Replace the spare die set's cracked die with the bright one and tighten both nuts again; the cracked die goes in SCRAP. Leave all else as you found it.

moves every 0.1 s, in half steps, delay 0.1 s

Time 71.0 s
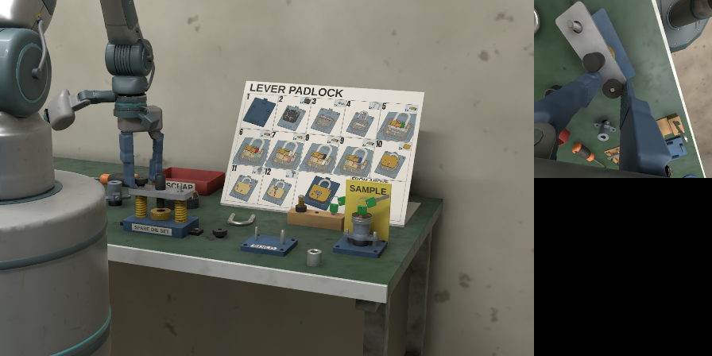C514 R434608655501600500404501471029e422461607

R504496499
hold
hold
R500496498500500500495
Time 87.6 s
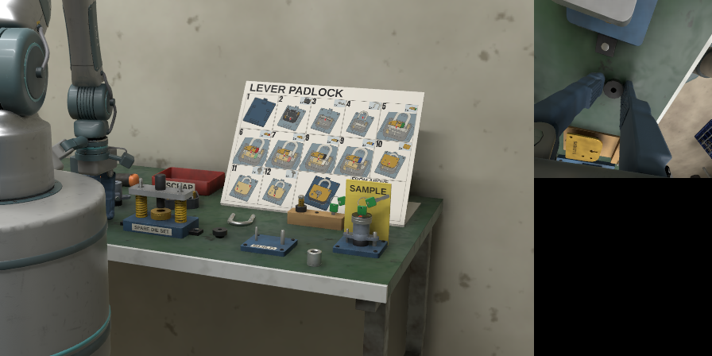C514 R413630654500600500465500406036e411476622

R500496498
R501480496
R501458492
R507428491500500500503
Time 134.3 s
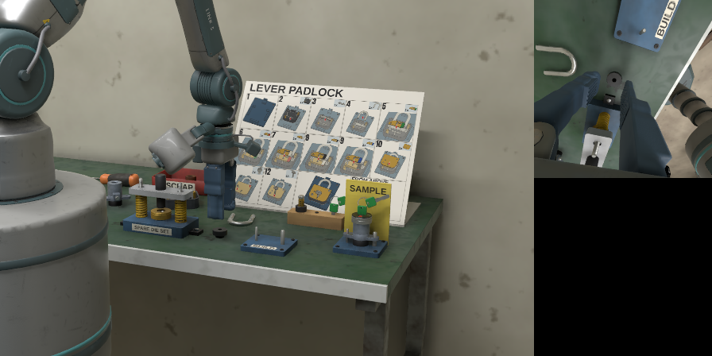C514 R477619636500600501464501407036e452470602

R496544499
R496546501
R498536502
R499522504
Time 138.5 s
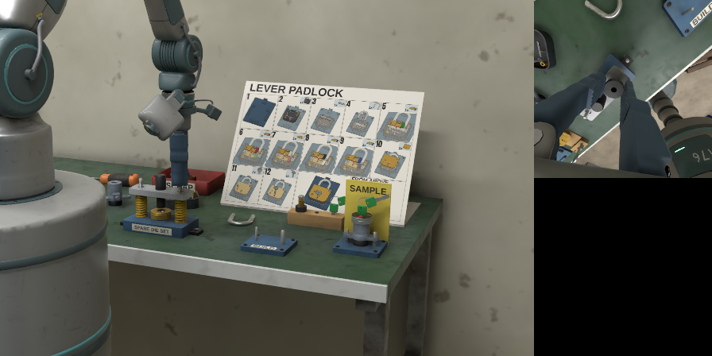C514 R458605644501600500501500400028e435459600

R494508499500538502500
R494508499500538502500
R494506499500538500500
R494504499500532500500
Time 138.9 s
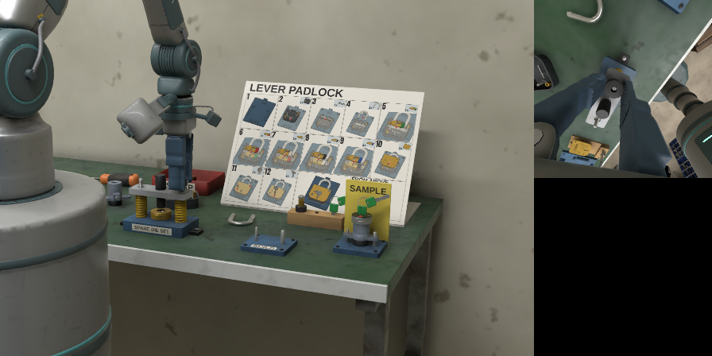C514 R457607645500600500471500404028e436461601

R496500499500518500500
hold
hold
R494500501502548500505
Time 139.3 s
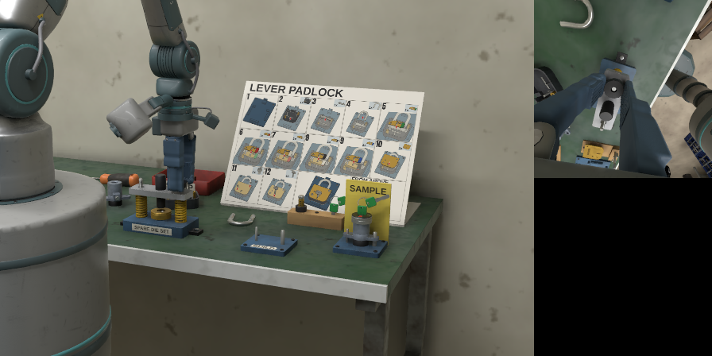C514 R457607645500600500466500406028e435461601

R491500505502596500500
R489500509502622500500
R490500511502624502500
R494500511502624502500
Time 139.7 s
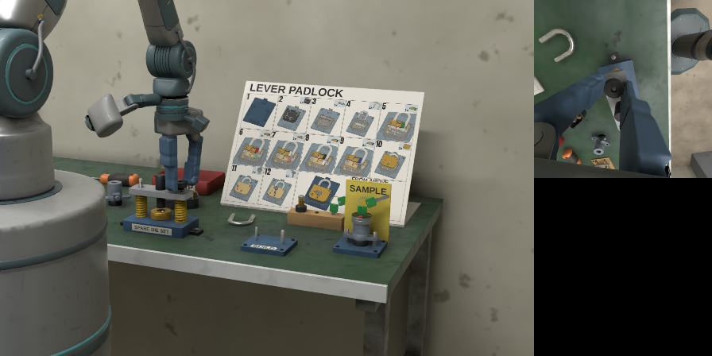C514 R455607647500600499406500465028e434461602

R496500512502616500510
R495500507502574500507
R495496503502522500500
R497496492502456500500
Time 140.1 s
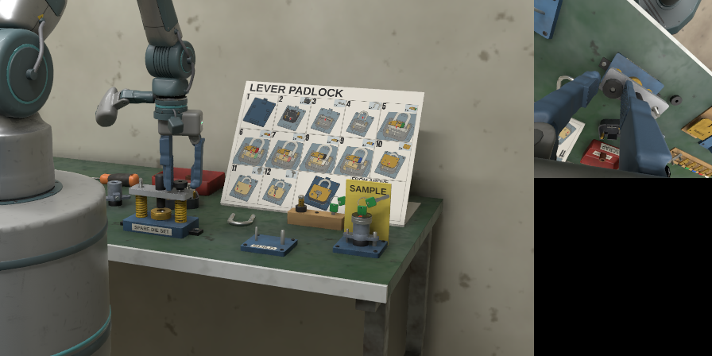C514 R454608648500600500400500507035e434462603

R500496484502404500500
R503498480500378500500
R508498483500374500500
R512498486500374500500
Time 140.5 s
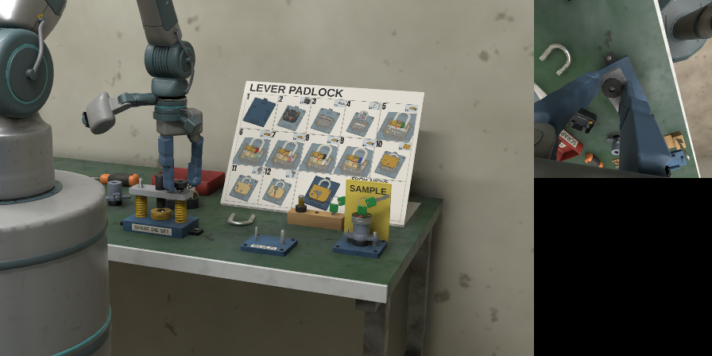C514 R455608645500600501422500437035e434460602

R516496486500374500500
R517496490498374500500
R517498494498374498500
R518498500500374498500
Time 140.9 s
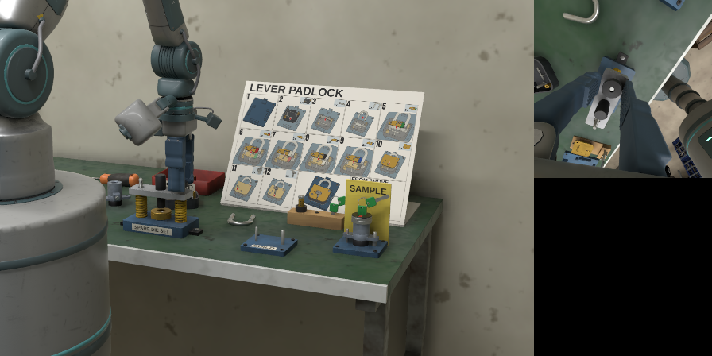C514 R458607644499600500500500400035e436461601

R516498502500382498489
R510498503500424500500
R499498504500478500500
R490498499500544500500
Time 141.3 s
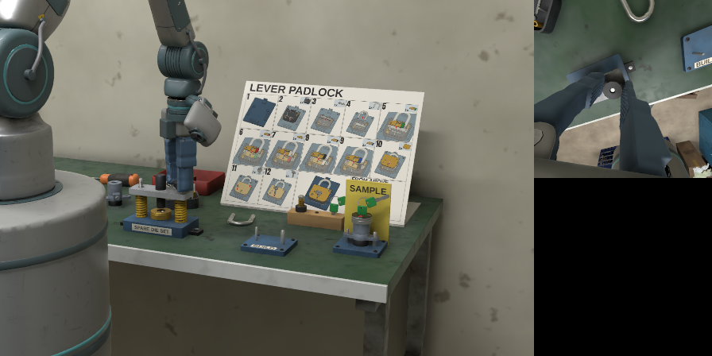C514 R460607645499600500552500415029e438461601

R485498494500596498500
R482498496500622500500
R482498500500628500495
R481498503500628502500
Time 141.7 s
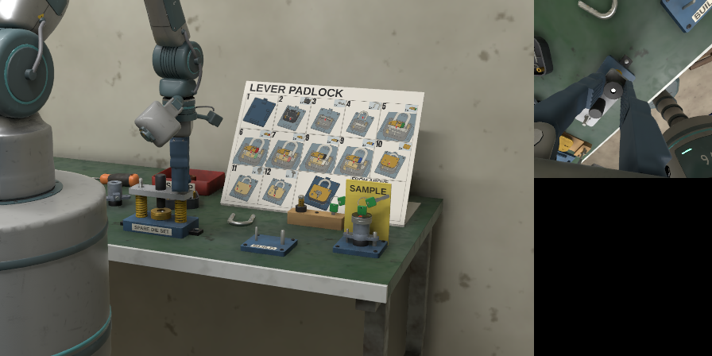C514 R458607644501600500480500402028e436461601

R483498508502626502500
R484498510502626502500
R488498513502626500500
R492498515502626500500
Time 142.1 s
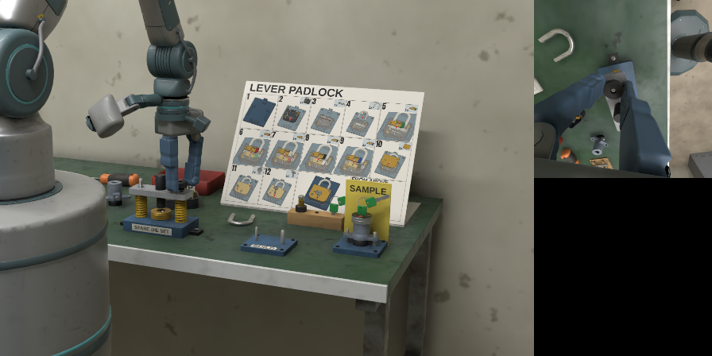C514 R455608646500600499407500464028e434461602

R494498515502618500510
R494498511502576500507
R494498503502522500500
R495498491502456500500
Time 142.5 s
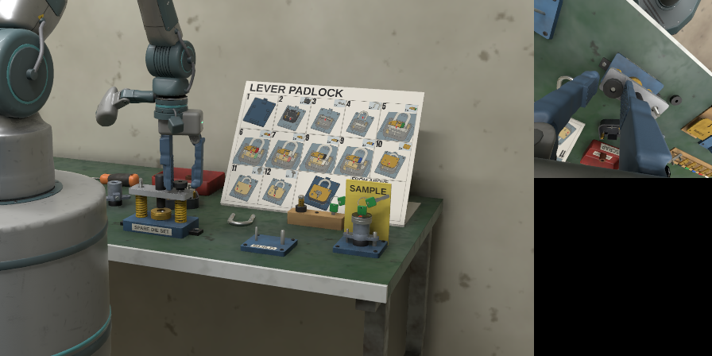C514 R454608648500600499400500504035e434462603

R500498484502404500500
R505496480502378500500
R509498481500374500500
R512498484500374500500
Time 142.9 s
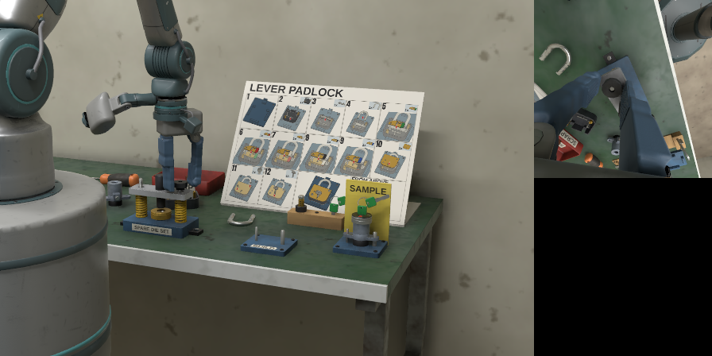C514 R455608645500600501422500437035e434460602

R516498488498374500500
R517496492498374500500
R517498496500374498500
R516498498500374498500
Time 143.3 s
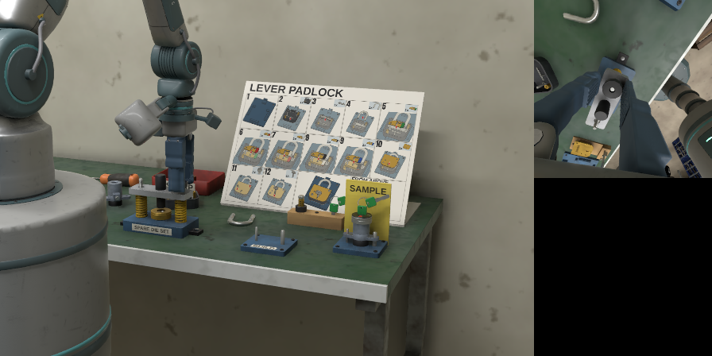C514 R458608644500600500500500400035e436461601

R516498500500382498489
R510498503500424500500
R501498504500470500500
hold
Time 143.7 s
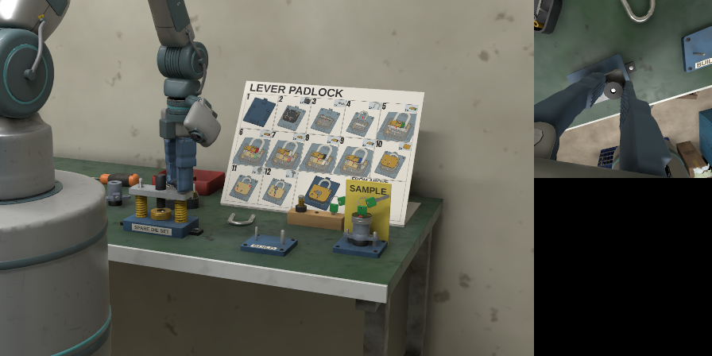C514 R460608645499600500554500416028e438461601

hold
R498498498500500500495
hold
hold
R493498495500550500500
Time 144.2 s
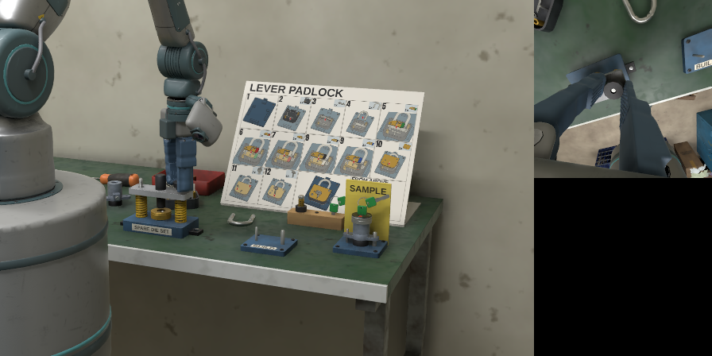C514 R460608645500600500554500416028e437461601

R485498494500600500500
R482498496500624500500
R482498500500624502500
R481498503502624502500
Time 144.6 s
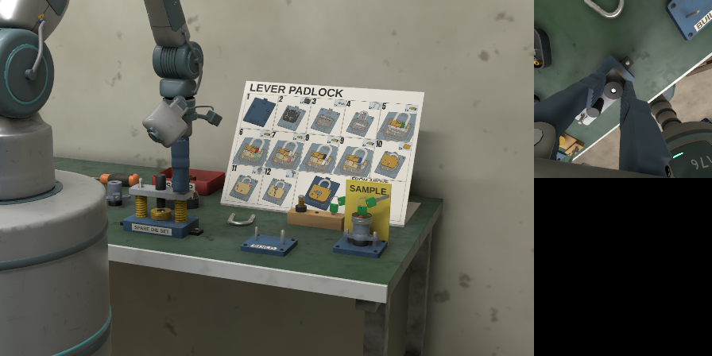C514 R458608644501600500490500400028e436461601

R483498508502626502500
R484498510502626502500
R488498513502626502500
R492498515502624502500
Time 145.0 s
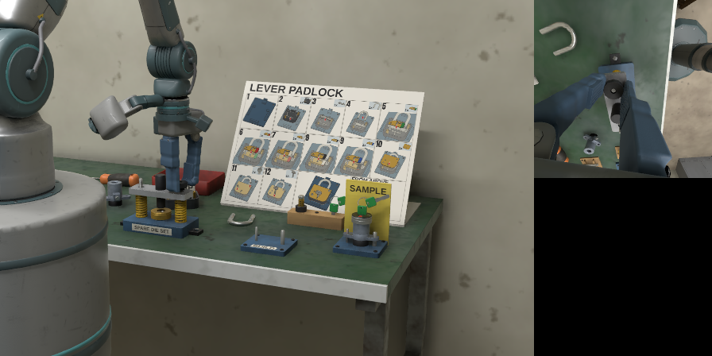C514 R455608646501600499411500455028e434461603

R494498515504616501510
R494498511504576501507
R493498505502522500500
R495498493502456500500
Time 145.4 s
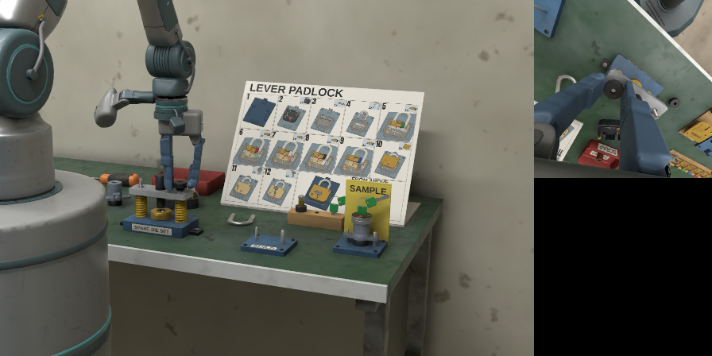C514 R454608648500600500400500509038e434462603

R500496486502404500500
R505496480502378500500
R509498481500374500500
R512498484498374500500
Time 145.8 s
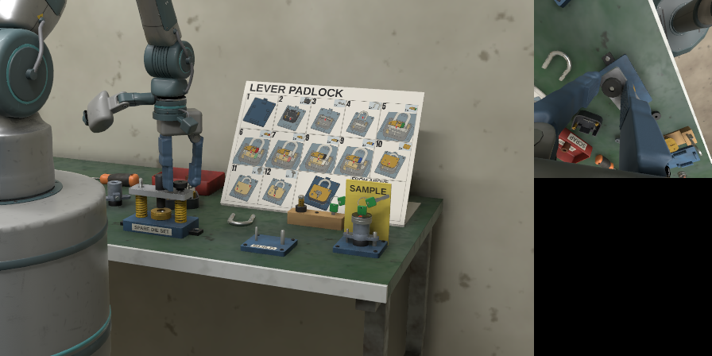C514 R454608646500600501416501446035e434460602

R516498488498374500500
R517498492500374500500
R517498494500374500500
R518496498500374498500
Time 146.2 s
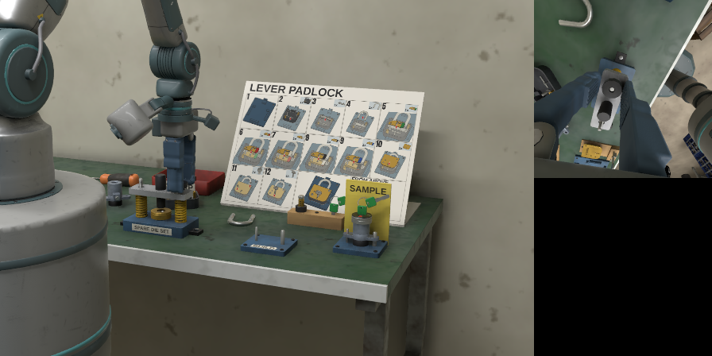C514 R458608644499600501489500401035e437461601

R516498502500382498489
R507498505500424498500
R499498504500478500500
R492498499500544500500
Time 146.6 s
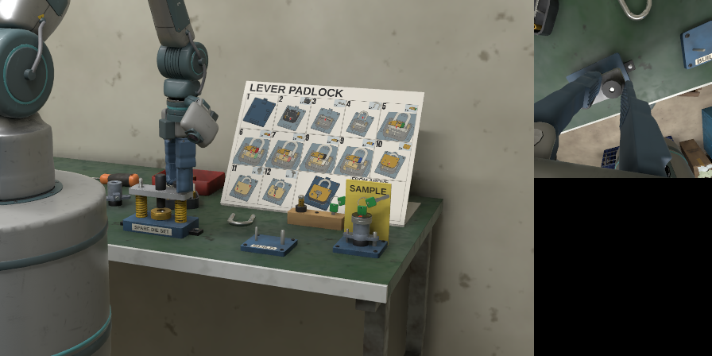C514 R460608645499600500552500415029e438461601

R486498496500596500500
R482498498500622500500
R482498500500626500495
R483498504500626500500
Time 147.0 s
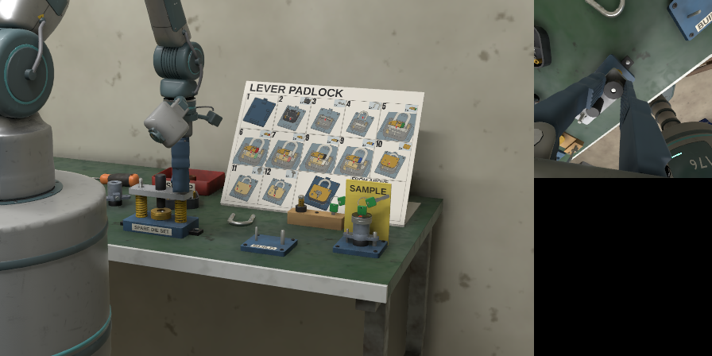C514 R458608644500600500491500400028e436461601

R483498508502626502500
R486498510502626502500
R488498513502626502500
R492498515502626500500
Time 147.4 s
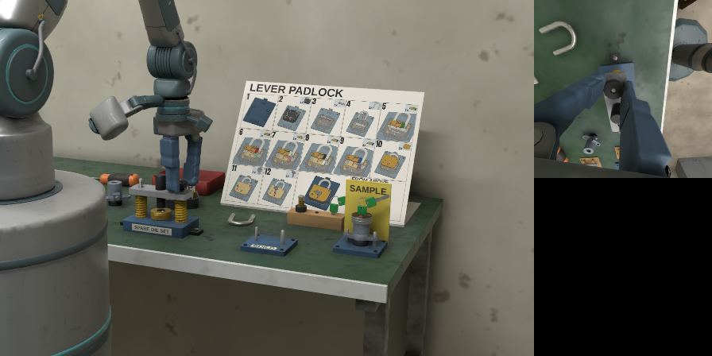C514 R455608646501600499417500444028e434461603

R494498515504618501510
R494498511504576501507
R493496505504524501500
R495496493502456500500
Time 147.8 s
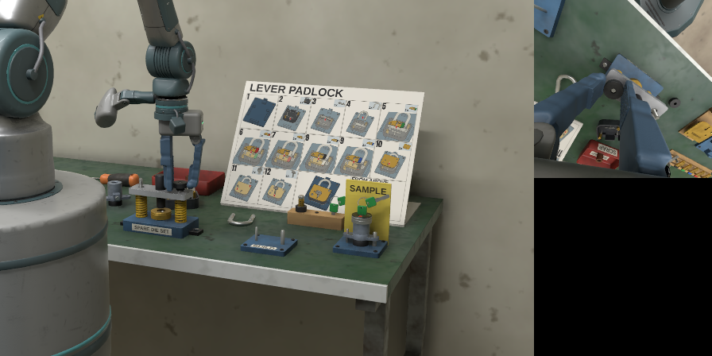C514 R454608648500600500400500507036e434462603

R498498484502404500500
R505498480500378500500
R509498481500374500500
R512498484500374500500
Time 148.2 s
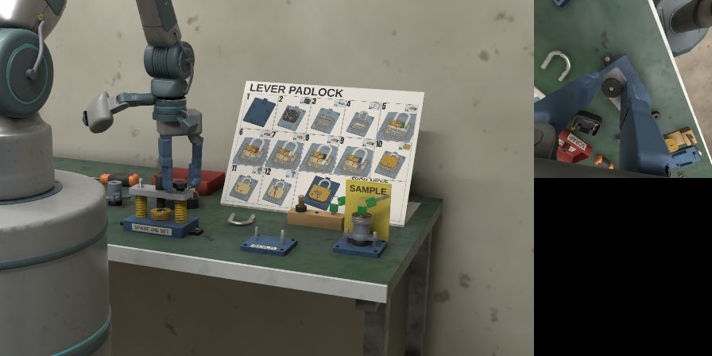C514 R454608646500600500416500446035e434461602

R516498488500374500500
R517498492498374500500
R517498494498374498500
R516498498500374498500
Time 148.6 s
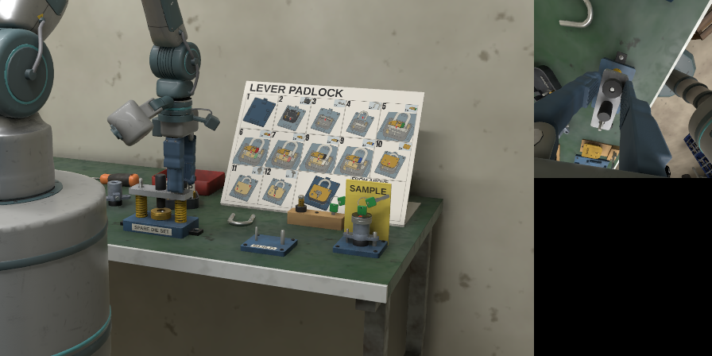C514 R458608644499600500489500401035e436461601

R516496502500382500489
R510498503500424500500
R501498504500470498500
hold
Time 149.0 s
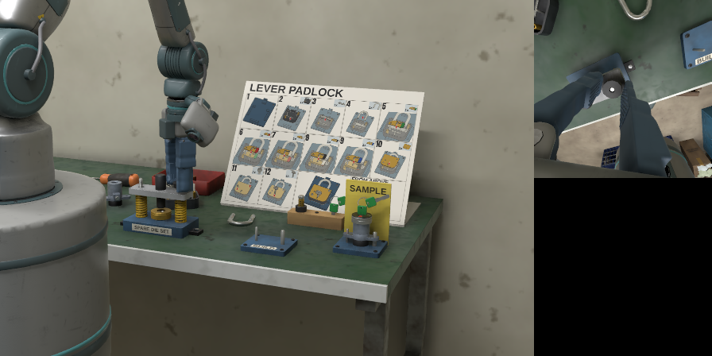C514 R460608645499600500553501415029e438461601

hold
R498498498500500500495
hold
hold
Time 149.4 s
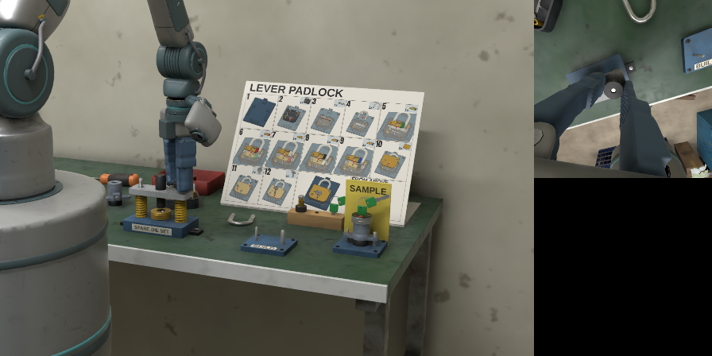C514 R460608645500600500553500416028e437461601

R492498497500550500500
R487498494500600500500
R482498496500624500500
R482498500502624502500
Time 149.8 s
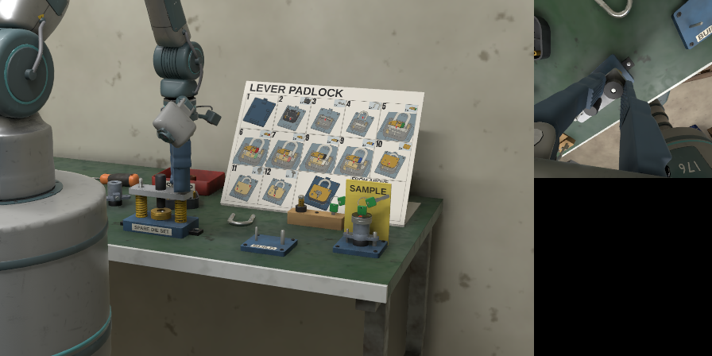C514 R458608644501600500502500400028e436461601

R481498503502626502500
R483498508502626502500
R484498510502626502500
R488498513504626503500
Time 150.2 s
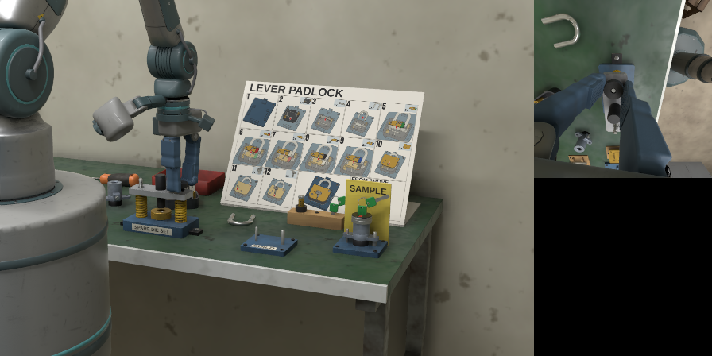C514 R456608645501600499424500435028e434461602

R492498515504626503500
R494498515502618500510
R494498511502576500507
R493498505502522500500
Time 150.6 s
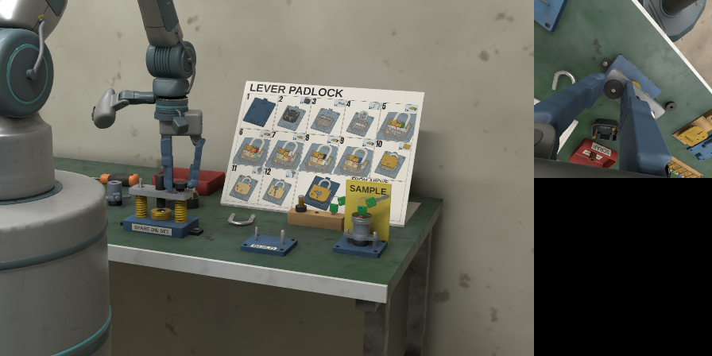C514 R454608648500600499400500507036e434462604

R495498491502454500500
R500496484502404500500
R505496480502378500500
R508498483500374500500
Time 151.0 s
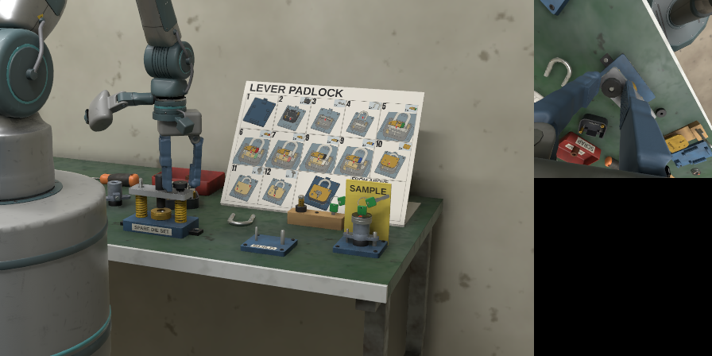C514 R454608646500600500410500456035e434461602

R512498484500374500500
R516498488500374500500
R517498490500374500500
R517498494498374498500
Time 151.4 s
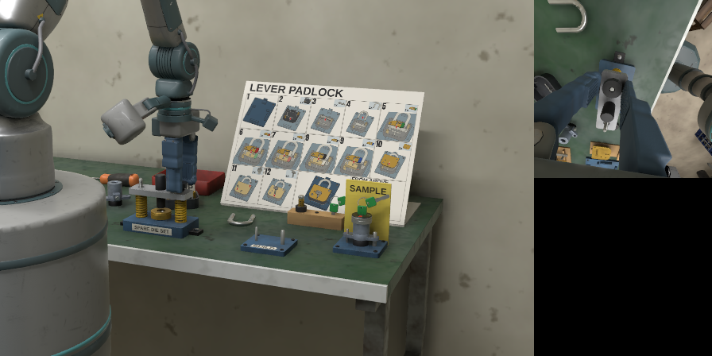C514 R458608644499600501489501401035e436461601

R516498498498374498500
R516498502500382498489
R510498503500424500500
R499498504500478500500
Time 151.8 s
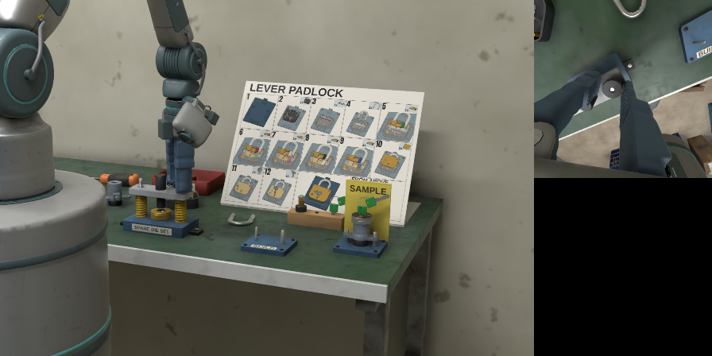C514 R460608644499600500552500414035e438461601

R492498501500546498500
R486498496500594500500
R482498498500622500500
R482498500500628500495
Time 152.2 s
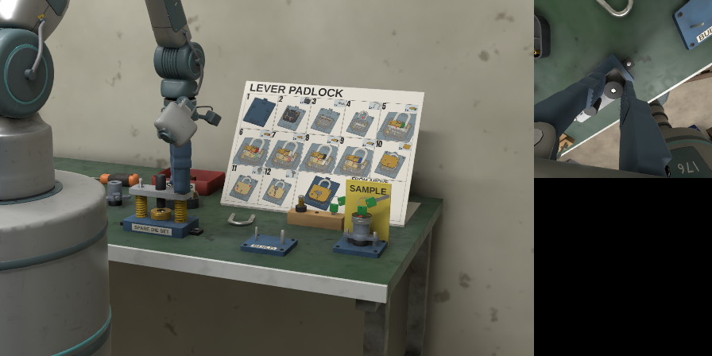C514 R458608644500600500502500400028e436461602

R481498503502628500500
R483498508502626502500
R484498510504626503500
R488498513504626503500
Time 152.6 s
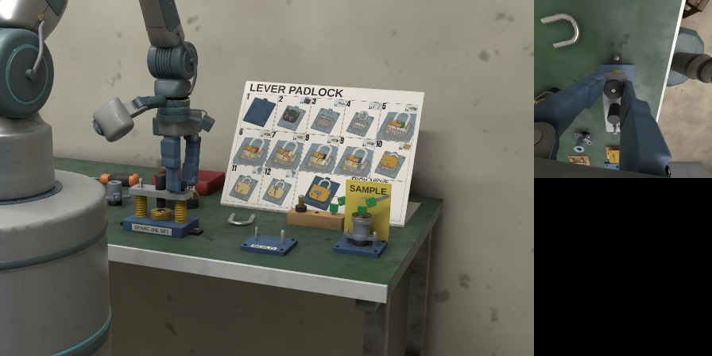C514 R456608645501600499424500435028e435461602

R492498515502626500500
R494498515502618500510
R494498511504576501507
R493496505504524501500
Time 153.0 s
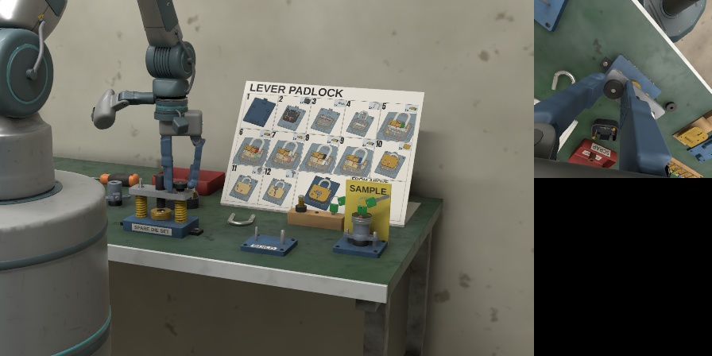C514 R454608648500600499400500507035e434462604

R495496491502456500500
R498496484502404500500
R505498480500378500500
R509498481500374500500
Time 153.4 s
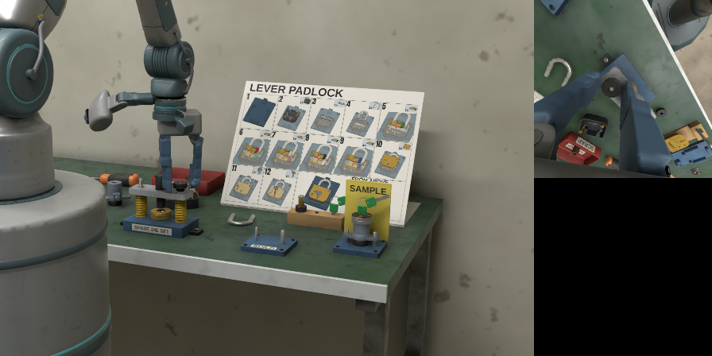C514 R454608646500600500410500456035e434461602

R512498484500374500500
R514498488500374500500
R517498492498374500500
R517498494498374498500
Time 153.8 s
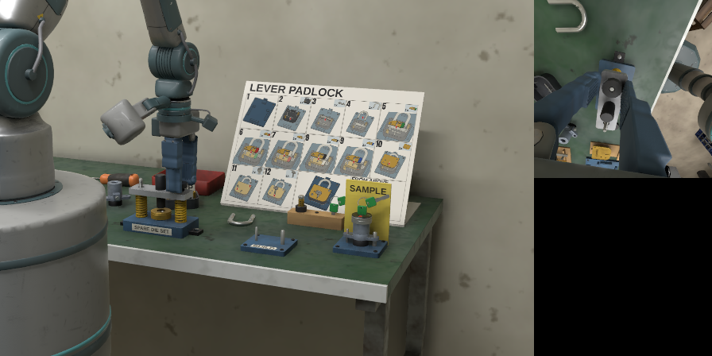C514 R457608644499600500478500403035e436461601

R518498498500374498500
R516498502500382500489
R510498503500424500500
R501498504500470498500
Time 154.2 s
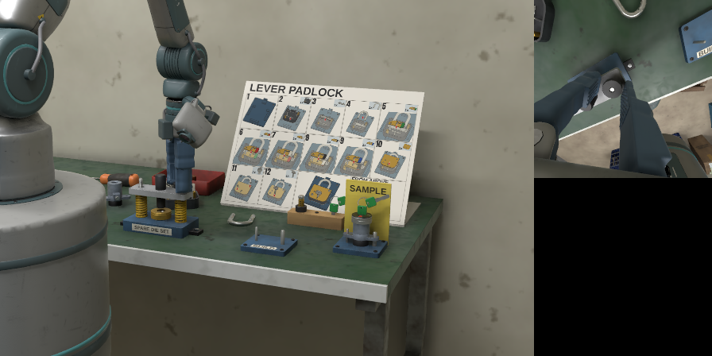C514 R460608645499600500553501415029e438461601

R498498502500496498500
hold
hold
R498498498500500500495
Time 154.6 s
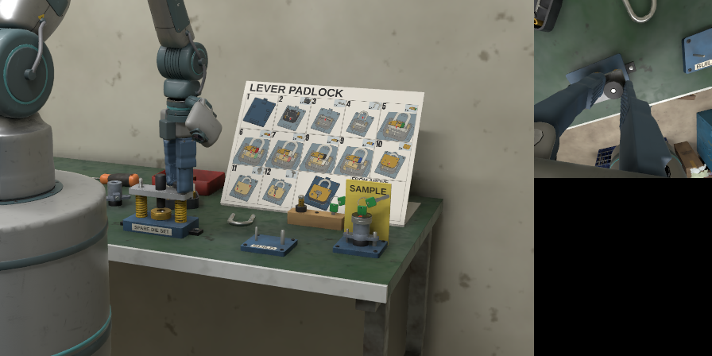C514 R460608645500600500553500415028e438462601

hold
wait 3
R493498495500550500500
R485498494500598500500
R482498496500624500500
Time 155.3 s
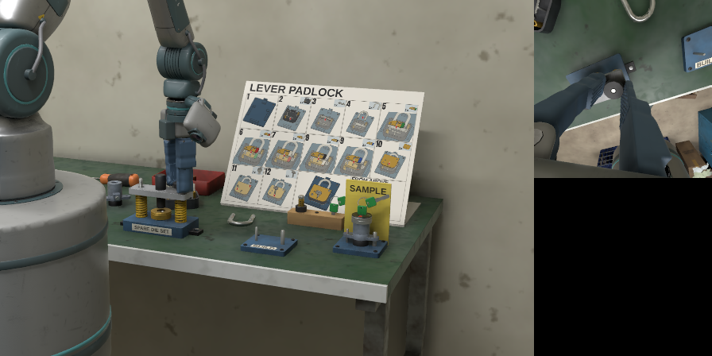C514 R460608645500600500533500406028e437461601

R482498500500624502500
R481498503502626502500
R483498508502626502500
R484498510502624502500
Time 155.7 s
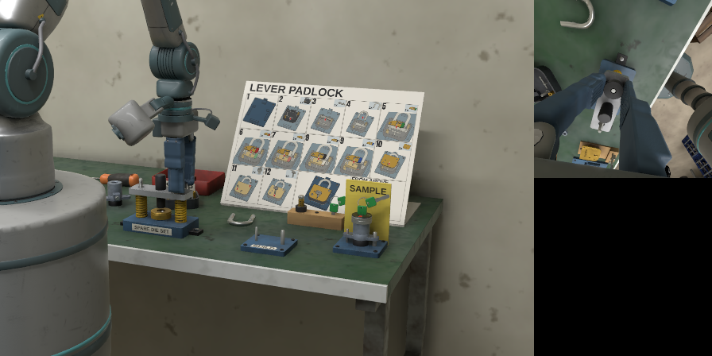C514 R456608645501600499448500415028e435461602

R488498513502624502500
R492496515504626501500
R494496515504618501510
R494496511504576501507
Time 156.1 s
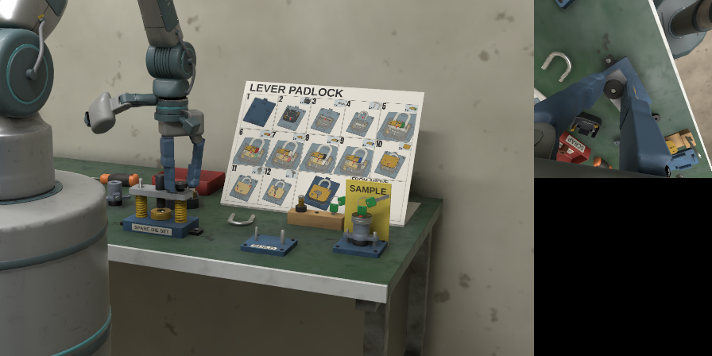C514 R455608647501600499401500486028e434462603

R493496505502522500500
R495498493502454500500
R500498484502404500500
R505498480500378500500
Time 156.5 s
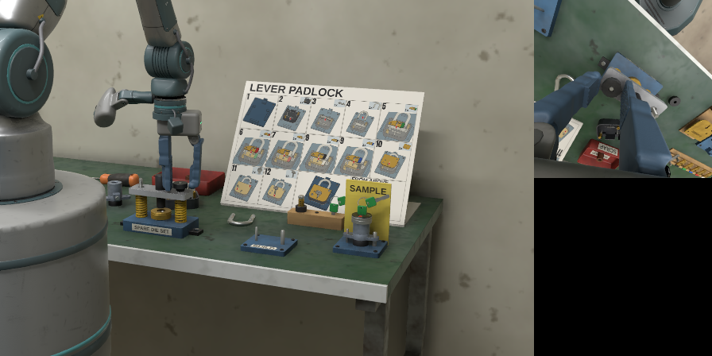C514 R454608648500600500401500487035e434461603

R509498481500374500500
R512498484500374500500
R516498488500374500500
R517498492498374500500
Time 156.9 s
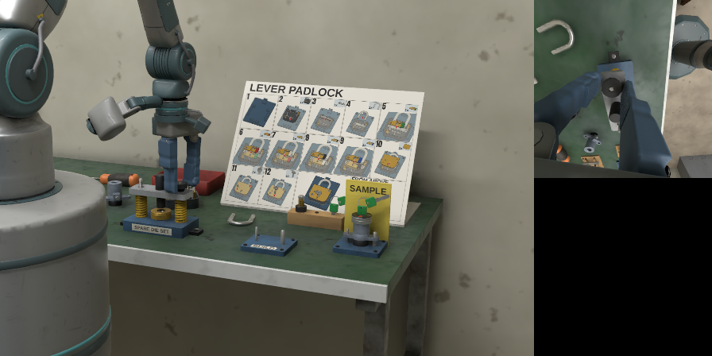C514 R456608644500600501447501415035e436460601

R517498494498374500500
R518498498500374498500
R516498502500382498489
R508498503500424498500
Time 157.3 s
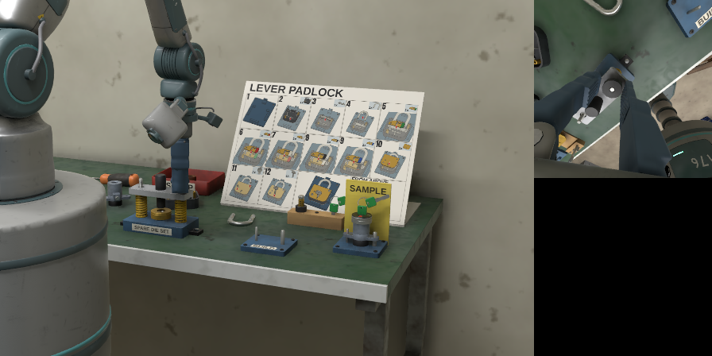C514 R459608644500600500532501405035e438461601

R499498504500478500500
R492496501500546500500
R486496496500594500500
R484496498500622500500
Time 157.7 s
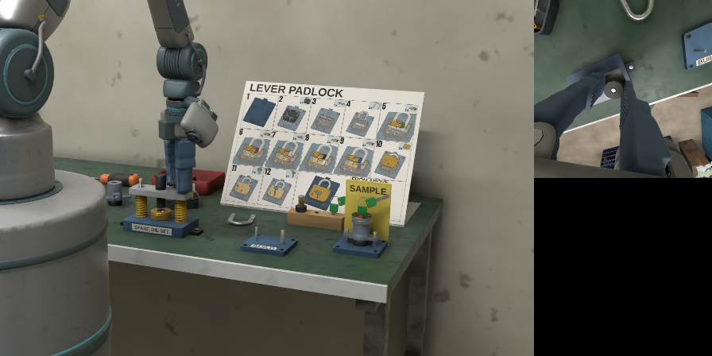C514 R459608645500600500534500406028e437461601

R482496500500628500495
R483496504502628500500
R485496506502626500500
R486496510502626502500
